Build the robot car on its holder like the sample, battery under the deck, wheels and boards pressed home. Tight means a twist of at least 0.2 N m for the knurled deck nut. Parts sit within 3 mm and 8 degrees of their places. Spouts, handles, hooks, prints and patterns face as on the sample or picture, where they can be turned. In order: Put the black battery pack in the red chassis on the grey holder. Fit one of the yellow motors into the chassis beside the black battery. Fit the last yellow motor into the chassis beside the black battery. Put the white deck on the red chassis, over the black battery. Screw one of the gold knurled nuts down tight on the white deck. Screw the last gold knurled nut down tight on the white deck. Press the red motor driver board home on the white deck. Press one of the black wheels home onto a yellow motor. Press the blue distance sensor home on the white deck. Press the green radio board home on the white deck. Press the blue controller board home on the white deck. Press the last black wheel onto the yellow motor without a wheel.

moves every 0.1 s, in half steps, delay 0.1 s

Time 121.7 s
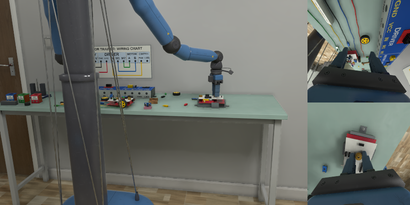C514 R592602682500600500522500402021e524521646 L393582740542589482554491584065e371534671

R498502500500586500500
R500502500500606500500
R500502500500612500492
R500502500500612500500
R500502500500612500500
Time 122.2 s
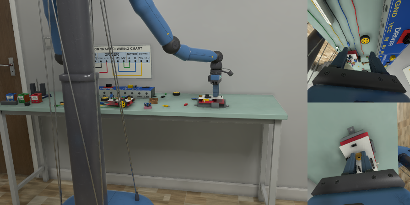C514 R591602682500600500443500418019e523521646 L392582740542589482554491584065e371534671

R500502502500612500500
R500502502500612500500
R500502502500610500500
R500502502500610500500
R500502502500612502500
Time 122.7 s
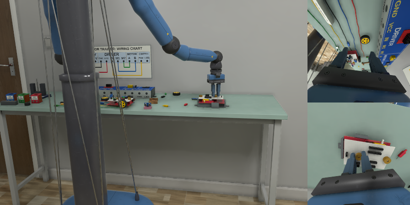C514 R591602682500600500400500497019e523521646 L392582740542589482554491584065e371534671

R502502502500612502500
R502502502500610500500
R502502502500610500500
R502502502500612500500
R502502502500612500500
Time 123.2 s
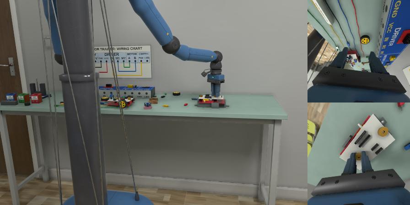C514 R591602682500600500447500585019e523521646 L392582740542589482554491584065e371534671

R502502502502610500500
R502502500500610500500
R502502500500610500500
R502502500500612500500
R502502498500612500500
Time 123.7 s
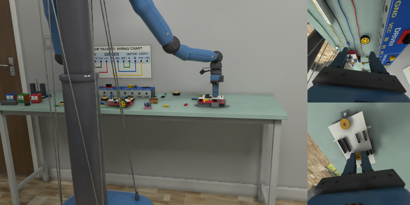C514 R591602683500600500547500589019e524521647 L392582740542589482554491584065e371534671

R502502498500610500500
R502502498500610500500
R502502498500610500500
R502500498500612500500
R500500498500612500500
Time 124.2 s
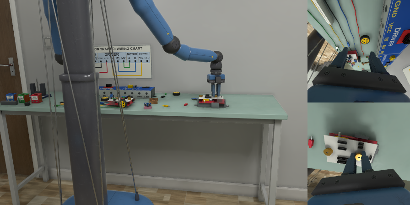C514 R591602683500600500600500504019e524521647 L393582740542589482554491584065e371534671

R500500498500610500500
R500500498500602500500
R500500498500564500500
hold
hold
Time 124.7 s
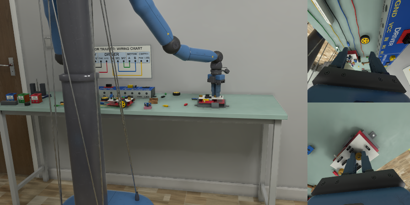C514 R592602682500600500564500423019e524521646 L393582740542589482554492584065e371534671

hold
R498500498500502500510
R498500498500498500504
R498498498500458500500
R500496500500414500500
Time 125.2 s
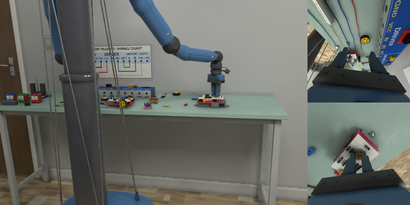C514 R591602682500600500568500426025e523521646 L393582740542589482554492584065e371534671

R502494500500394500500
R500496500500390500500
R500496500500390500500
R500498500500390500500
R500498500500390500500
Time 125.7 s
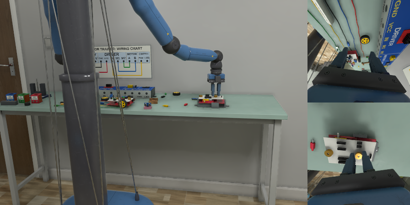C514 R591601682500600500599500517023e523521646 L393582740542589482554492584065e371534671

R500498500500390500500
R500498500500390500500
R500500500500390500500
R500500500500390500500
R500500500500390500500
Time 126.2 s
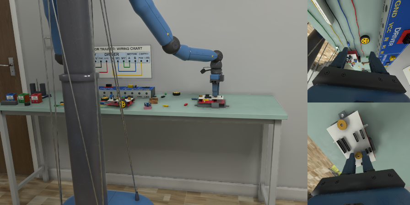C514 R591601682500600500535500594023e523521646 L393582740542589482554491584065e371534671

R500500500500390500500
R500500500500390500500
R500498500500390500500
R500498500500390500500
R500500500500390500500
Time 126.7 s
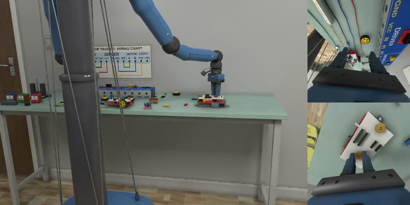C514 R592601682500600500437500578023e523522646 L393582740542589482554491584065e371534671

R500500500500390500500
R500498500500390500500
R500498498500390500500
R500500498500390500500
R500500500500390500500
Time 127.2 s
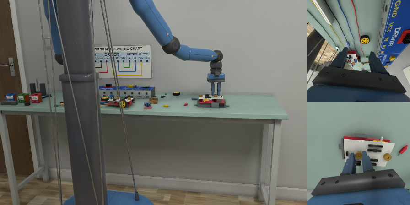C514 R591601682500600500401500485023e523522646 L393582740542589482554491584065e371534671

R500500500500390500500
R500500500500390500500
R500500500500390500500
R500502500500388500500
R500504500500390500500
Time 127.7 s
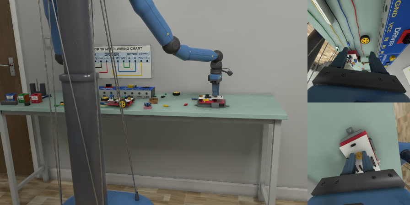C514 R591601682500600500464500407023e523521646 L393582740542589482554491584065e371534671

R500504500500398500489
R500502500500434500500
R500502500500480500500
R500502500500538500500
R500502500500586500500
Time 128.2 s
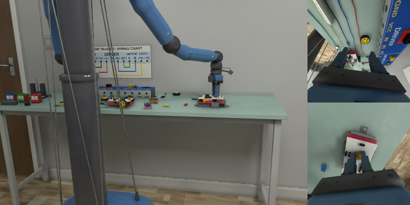C514 R592602682500600500511500401019e524521647 L393582740542589482554491584065e371534671

R498502500500608500493
R498502500500610500500
R500502500500610500504
R500502500500610500500
R500502502500610500500
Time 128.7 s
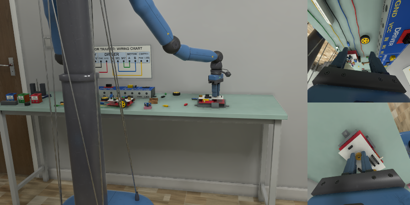C514 R591602682500600500427500431019e524521646 L393582740542589482554491584065e371534671

R500502502500610500500
R500502502500612500500
R500502502500610500500
R502502502500610500500
R502502502500610500500
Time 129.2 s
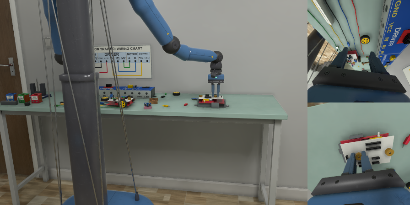C514 R591602682500600500408500538019e524521646 L392582740542589482554491584065e371534671

R502502502500610500500
R502502502500610500500
R502502502500610500500
R504502501500610500500
R504502501500610498500
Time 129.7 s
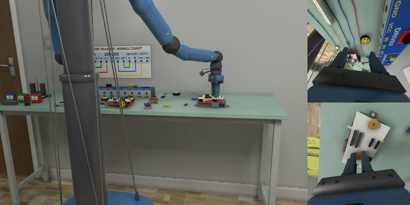C514 R591602682499600500476500597019e524521646 L392582740542589482554491584065e371534671

R504500499500610498500
R502500500500612500500
R502502500500610500500
R502500500500610500500
R502500498500610500500
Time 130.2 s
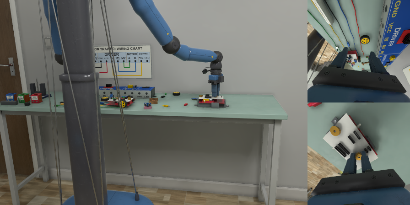C514 R591602683500600500579500562019e523521647 L392582740542589482554491584065e371534671

R502500498500610500500
R502500498500610500500
R502500498500610500500
R500500498500610500500
R502500498500612500500
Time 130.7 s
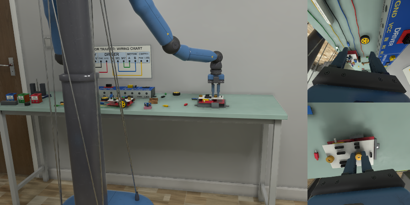C514 R591602683500600500597500474019e523521646 L392582740542589482554491584065e371534671

R500500500500606500500
R502500500500566500500
R502500500500524500500
hold
hold
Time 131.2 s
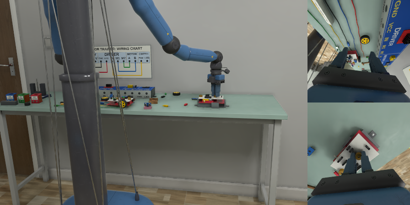C514 R591602682500600500564500424018e523521646 L393582740542589482554491584065e371534671

R500500500500504500510
R500500500500498500505
R500498500500458500500
R500496500500416500500
R500496500500396500500
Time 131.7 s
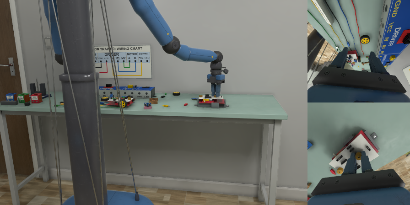C514 R591602682500600500579500439023e523521646 L393582740542589482554492584065e371534671

R500496498500390500500
R500496498500390500500
R500496500500390500500
R500500500500390500500
R500502500500390500500
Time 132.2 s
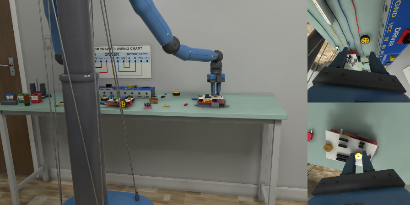C514 R591601682500600500593500536023e523521646 L393582740542589482554491584065e371534671

R500504500500390500500
R498504500500398500487
R498504500500434500500
R496506499500480502500
R496506499500538502500
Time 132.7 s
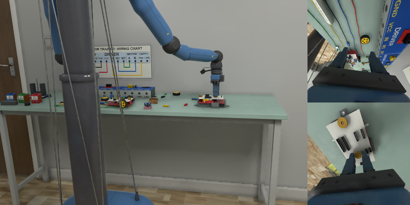C514 R592602682500600501539499592023e524521646 L393582740542589482554491584065e371534671

R498504500498584500500
R500500500500604500500
R500500500500602500500
R500500500500564500500
R500500500500524500500
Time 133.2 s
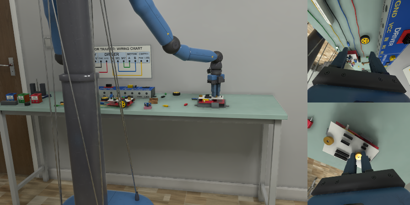C514 R591602682500600500591500542018e524521646 L393582740542589482554491584065e371534671

hold
hold
R500500500500502500510
R500500500500502500505
hold
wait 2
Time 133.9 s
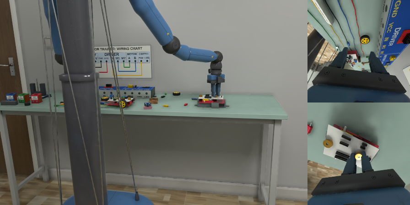C514 R591602682500600500592500539027e524521646 L393582740542589482554491584065e371534671

hold
hold
R500488500
R496480501500498500517
R481480506500496500500
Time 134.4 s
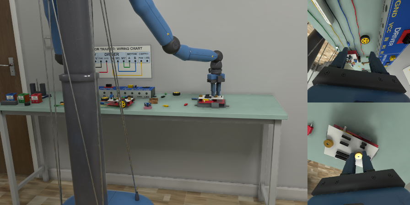C514 R591601682500600500592500538023e523521646 L393582740542589482554492584065e371534671

R460482515500492500500
R436484524500486500500
R414488530500482500500
R403492535500478500500
R399494536500478500500
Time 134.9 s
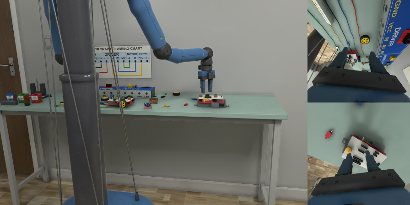C514 R573596689500600500586500551040e507530643 L393582740542589482554492584065e371534671

R399496536500478502500
R399498536500478502500
R401500535500478502500
R401500535500478500500
R399500536500480500500
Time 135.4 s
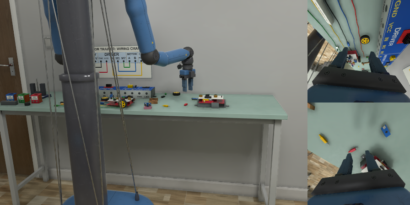C514 R545596699501600500573500568040e492535639 L393582740542589482554492584065e371534671

R399500536500480502500
R402502537500478502500
R402502537500478502500
R402504537500478502500
R401506535500478500500
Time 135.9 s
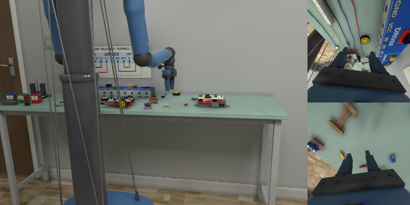C514 R520596709500600500560500580040e485536637 L393582740542589482554492584065e371534671

R401506535500478500500
R402506537500478502500
R402508537500480502500
R402508537502480502500
R401512535500478502500
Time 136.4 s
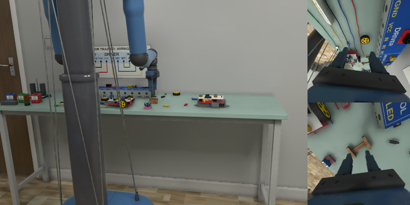C514 R493598719501600500542500591040e480536640 L393582740542589482554492584065e371534671

R402514537500478502500
R406518536500480502500
R413520533500482502500
R428524526500484500500
R447526519502488500500
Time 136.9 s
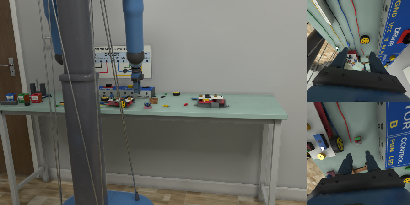C514 R468603728500600500524500597040e475534648 L393582740542589482554492584065e371534671

R470522513502494502500
R487518505500496502500
hold
hold
R500500500
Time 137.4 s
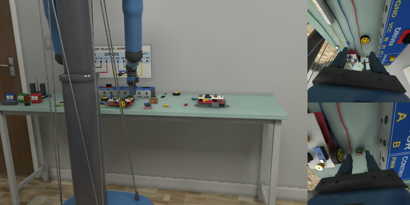C514 R462608730500600500519500598040e473532653 L393582740542589482554491584065e371534671

hold
hold
hold
R500506500500504500500
R500516498500506500500
R500524498
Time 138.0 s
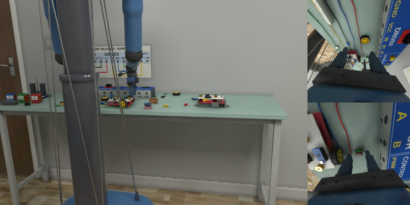C514 R462609730500600500521500598040e473532653 L393582740542589482554491584065e371534671

R500528500
R500526500
R500518500
R500508500
hold
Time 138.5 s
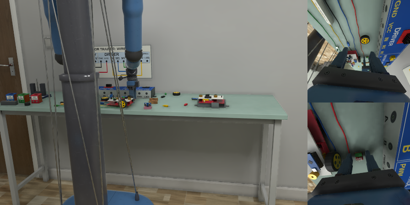C514 R462615730500600500522500598040e472532655 L393582740542589482554491584065e371534671

hold
R502500500500500500460
hold
R500500500
hold
hold
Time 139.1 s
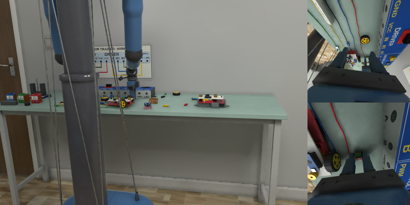C514 R462616730500600500522500598022e472532655 L393582740542589482554491584065e371534671

hold
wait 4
R502488500
R507474496
R529462490
R555456482
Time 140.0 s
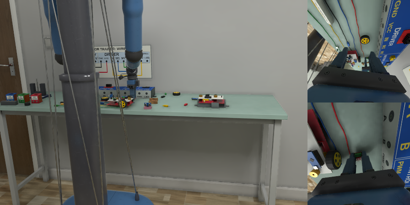C514 R463612730500600500521500598021e474533652 L393582740542589482554492584065e371534671

R580460473
R595466467
R601472466
R604476468
R604478468
